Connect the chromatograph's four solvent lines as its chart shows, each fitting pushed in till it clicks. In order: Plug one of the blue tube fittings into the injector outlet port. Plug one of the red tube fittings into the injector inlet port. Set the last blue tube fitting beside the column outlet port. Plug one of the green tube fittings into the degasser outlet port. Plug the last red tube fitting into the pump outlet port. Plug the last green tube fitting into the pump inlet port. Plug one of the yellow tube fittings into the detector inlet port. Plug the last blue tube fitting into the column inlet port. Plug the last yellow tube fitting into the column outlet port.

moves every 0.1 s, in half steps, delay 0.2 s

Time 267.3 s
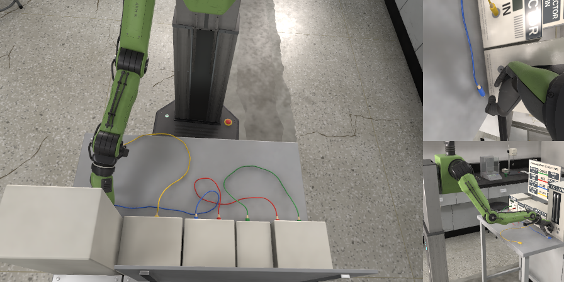C562 R433744317442575468548500412015t518526606i517568608m506544574r490540566e455697424

R505534509500498500500
R504534506
R504530502
R502522501
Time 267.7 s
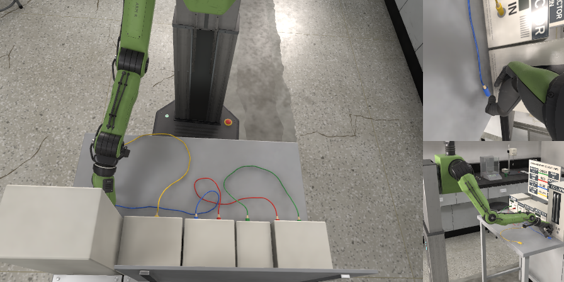C562 R433748318442575468548500413015t518526606i517568608m506544574r490540566e455697424

hold
hold
R500502500
hold
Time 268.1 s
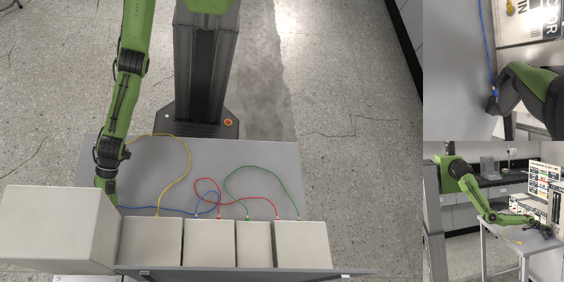C562 R434753318443575468549500413015t517526606i517568608m506544574r490540566e456697424

hold
R500500500t500504500i500496500
R500498500
Rt500504500i500495500
Ri500495500
R500498500t500502500i500495500
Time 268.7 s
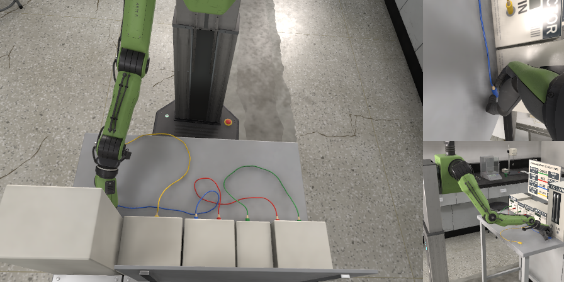C562 R434753318443575468549500413011t517529606i517565608m506544574r490540566e456697424

Rt500502500i500495500
Rt500503500i500495500
Rt500503500i500495500
Ri500499500
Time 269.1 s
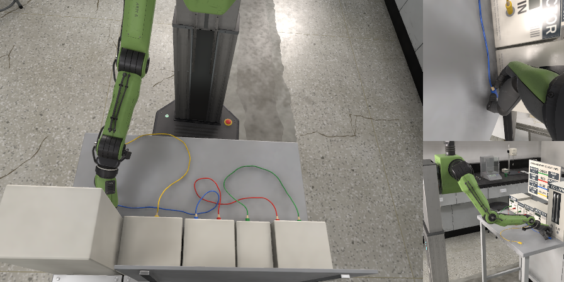C562 R434753318443575468549500413005t517532606i518560608m506544574r490540566e456697424

Rt502508496i502492495m500500499r500500499
Rt503517489i504483488m500500497r500500497
Rt504524483i506477482
Rt503524484i505478483m500500497r500500497
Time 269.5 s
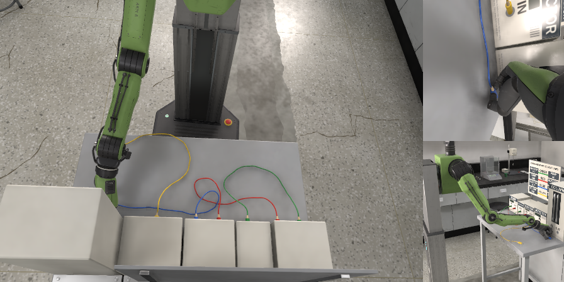C562 R434752318443575468549500413002t517534606i518558608m506544574r490540566e456697424

Rt503526483i505476482m500500497r500500497
R500498500t503524484i505478484m500500497
R500490500t502520487i504481487m500500497r500500497
R500478500502500501500t502516490i503485490m500500497r500501497
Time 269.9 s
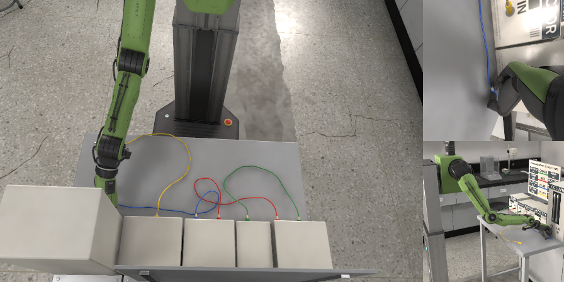C562 R434752318443575468549500413002t518534607i519557608m507544570r490540562e456697424

R502470501504494506500t501515491i503485491m500500497
R505468504505490513500m500500497r500501497
R508466506507484519500
R511462505511480523500m500501498r500501498
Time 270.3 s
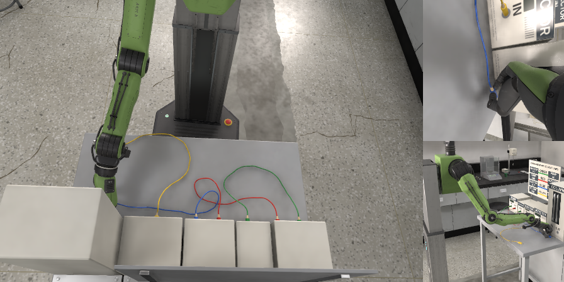C562 R434749318442575468550502413002t518534607i518557608m507544566r490541558e456698425

R513462502513478524500
R512464497513476524500
R514470498513476524500
R514476498514476522500
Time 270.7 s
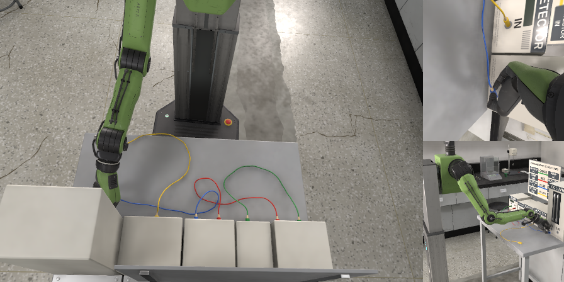C562 R436740319435567464561518423002t518534607i518557609m507545563r490542556e457698425

R514482498516476523500
R512488499517476521500
R513492500515476520500
R513496500515474520500
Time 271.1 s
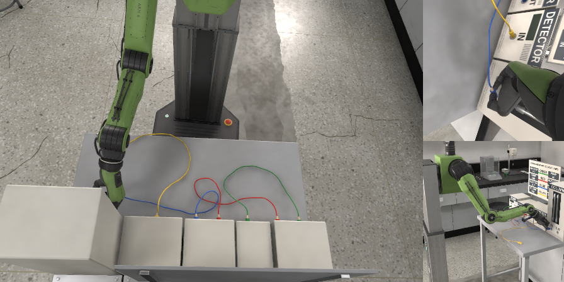C562 R438735318432560459569534436002t518534607i518557609m507545563r490542556e459698424

R512498499515474520500
R510500498516474518500
R510502498516474518500
R511504496516474518500
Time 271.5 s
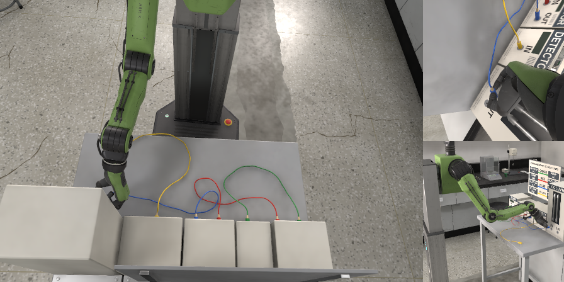C562 R441734318431555452573551454002t518534607i518557609m507545563r490542556e461697422

R511508496514472518500
R510510494514472518500
R510514494515472516500
R508518493515474516500
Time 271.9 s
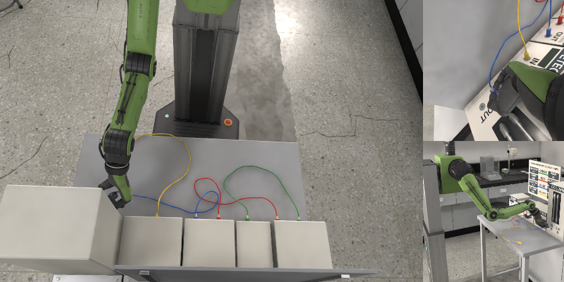C562 R443735317435551443572566477002t518534607i518557609m507545563r490542556e463695418

R507522494512476512500
R505520494510480511500
R504518495507484508500
R504514495506488505500
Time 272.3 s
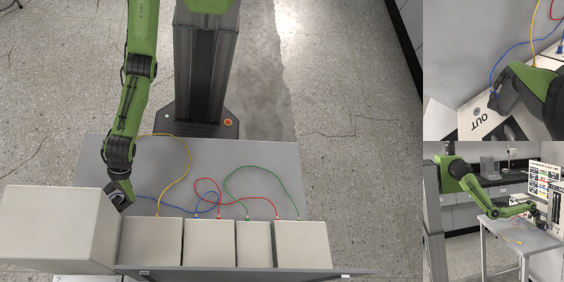C562 R445738315440550437567574494002t518534607i518557609m507545563r490542556e463693416

R504510497
R501504498502496501500
hold
hold
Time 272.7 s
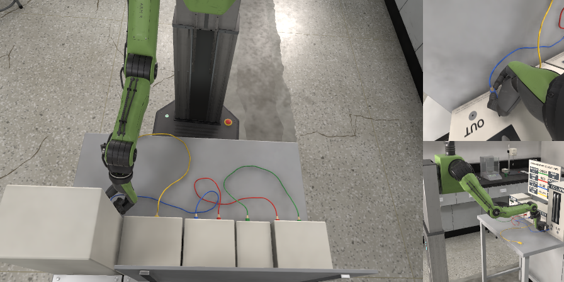C562 R446741314443550434564577503002t518534607i518557609m507545563r490542556e464692414

R500500500500500500500
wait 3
R500498500
R499496497503500499500
R498494495
R499496493
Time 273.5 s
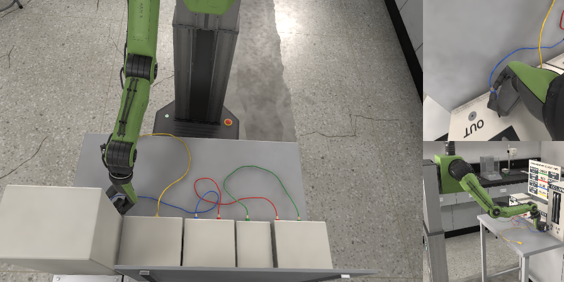C562 R446742314444550434563577504002t518534607i518557609m507545563r490542556e464692413

R500500491
R501504489
R502504487501502498500
R501502489
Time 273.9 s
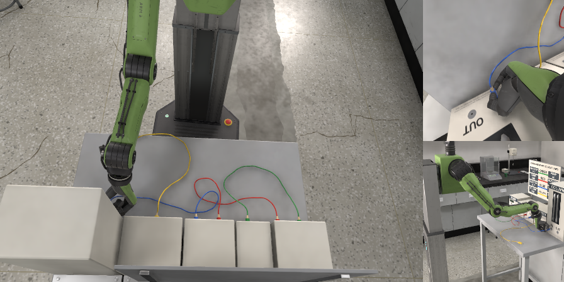C562 R445741313444551435564577505002t518534607i518557609m507545563r490542556e464690411

R500498491t501517490i503484490r500501500
Rt501518489i504483489
Rt501520487i504481487
Rt502522484i504479484
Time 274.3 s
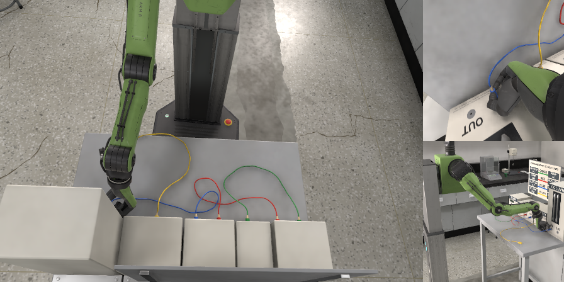C562 R445742311443551436564577505002t518534607i518557609m507545563r490542556e464688409

Rt503526481i506476481
R501498494498500499500
R501498489
R500498487498500499500
